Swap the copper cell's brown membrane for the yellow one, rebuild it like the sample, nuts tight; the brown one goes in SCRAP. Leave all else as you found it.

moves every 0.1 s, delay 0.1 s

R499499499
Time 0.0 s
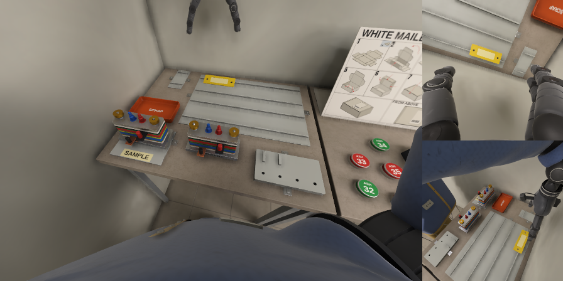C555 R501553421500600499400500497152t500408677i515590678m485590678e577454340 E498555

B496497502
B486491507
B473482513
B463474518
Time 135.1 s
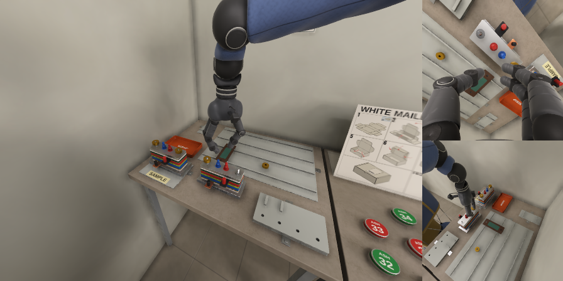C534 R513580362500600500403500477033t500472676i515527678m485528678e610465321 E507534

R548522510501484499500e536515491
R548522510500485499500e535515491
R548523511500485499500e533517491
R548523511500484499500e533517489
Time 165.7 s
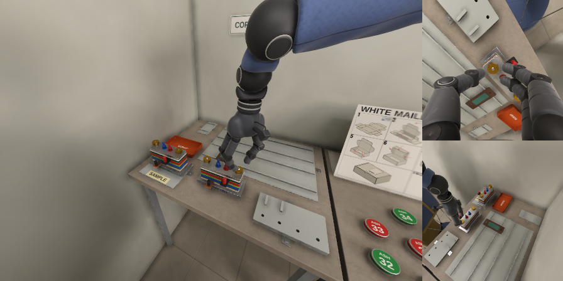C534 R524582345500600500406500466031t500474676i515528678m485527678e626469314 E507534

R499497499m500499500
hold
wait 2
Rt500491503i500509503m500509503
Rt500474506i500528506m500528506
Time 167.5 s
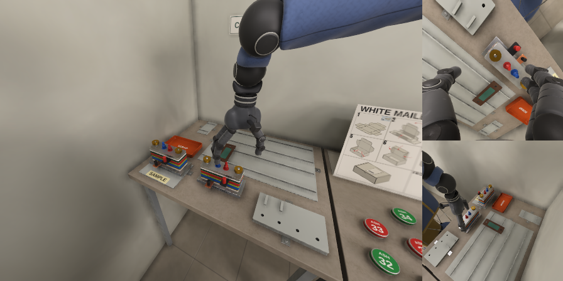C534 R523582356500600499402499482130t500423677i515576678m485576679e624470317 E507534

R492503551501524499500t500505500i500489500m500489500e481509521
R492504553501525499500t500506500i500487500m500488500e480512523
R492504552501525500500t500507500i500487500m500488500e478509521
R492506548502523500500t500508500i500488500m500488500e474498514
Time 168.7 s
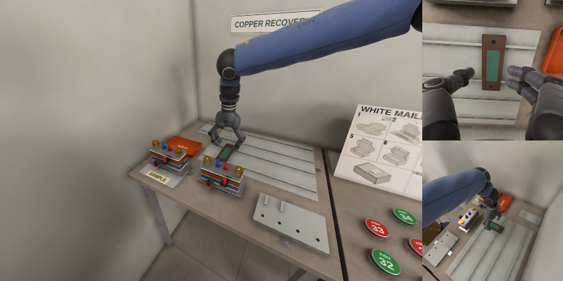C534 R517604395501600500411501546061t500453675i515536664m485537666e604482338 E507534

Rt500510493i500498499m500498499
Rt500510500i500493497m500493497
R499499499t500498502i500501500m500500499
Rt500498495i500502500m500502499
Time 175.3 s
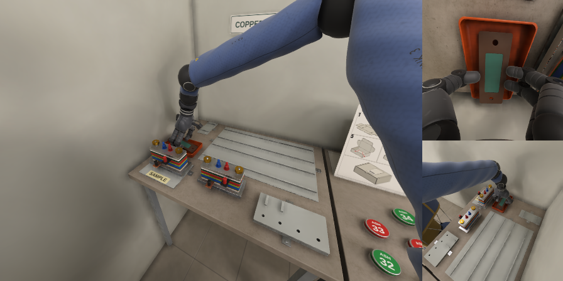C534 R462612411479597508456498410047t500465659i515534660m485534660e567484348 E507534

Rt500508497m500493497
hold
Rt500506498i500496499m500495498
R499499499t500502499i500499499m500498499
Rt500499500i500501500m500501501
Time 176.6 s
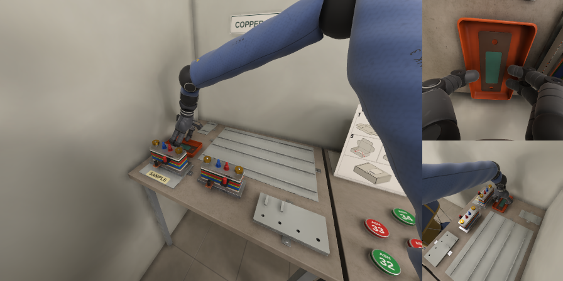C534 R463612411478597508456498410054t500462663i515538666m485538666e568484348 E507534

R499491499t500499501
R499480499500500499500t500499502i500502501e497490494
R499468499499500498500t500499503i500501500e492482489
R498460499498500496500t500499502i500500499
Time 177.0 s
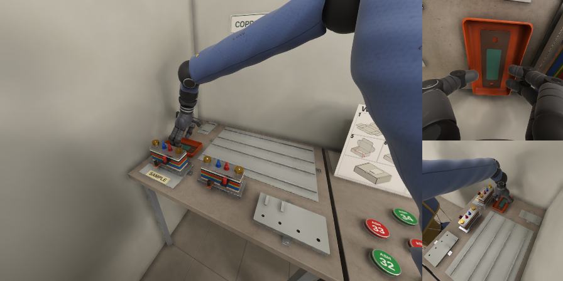C534 R463607411479597508456498410055t500461664i515539667m485538666e568482346 E507534

R498454499497500492500
R498452500496500489500m500501500
R497455500496500488500
R497462500496501490500e453479481
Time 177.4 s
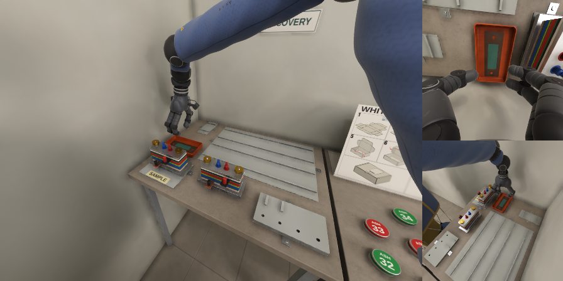C534 R463588411490599504456499410056t500460665i515539666m485538666e558471339 E507534

R498472500497501492500e462486485
R499481500498500494500e472493490
R499490499
R499496499
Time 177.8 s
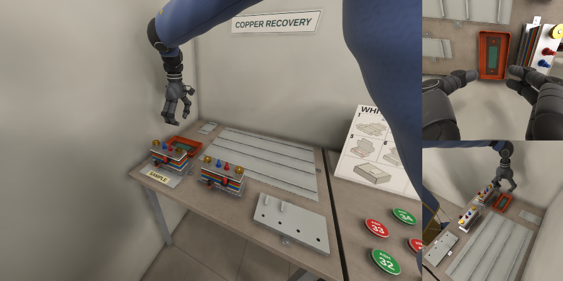C534 R463578411500600500455500411056t500460666i515539666m485539666e544464333 E507534

hold
hold
hold
hold
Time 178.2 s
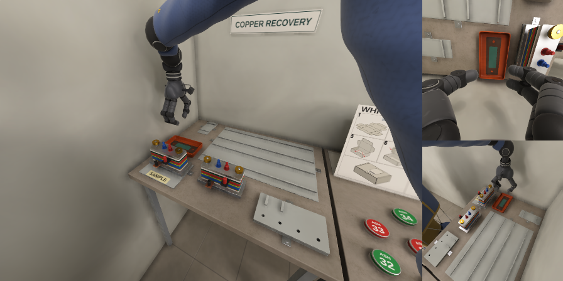C534 R462578411500600500455500410056t500460665i515539666m485539666e542463332 E507534

hold
hold
hold
hold
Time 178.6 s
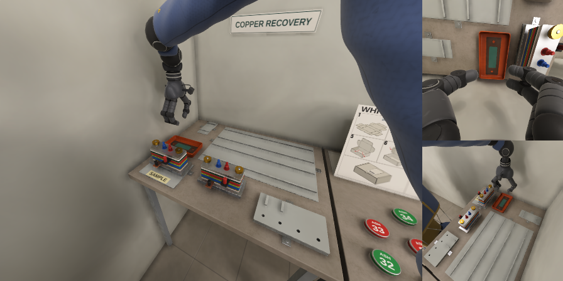C534 R462578411500600500455500410056t500460665i515539666m485539666e542463332 E507534

done
